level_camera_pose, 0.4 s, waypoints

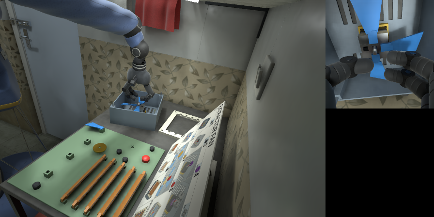R -77 428 816, 0 98 20, -95 -6 29, 17, tips 0 -21 159, 15 19 160, -15 18 160. Base. Camera 521, 6 50 86, 99 -11 0
R481607454500598520405494529017t500500500i500500500m500500500 B500500500

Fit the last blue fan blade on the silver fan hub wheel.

R468599438494599515401496487022t500497500i500502500m500503500
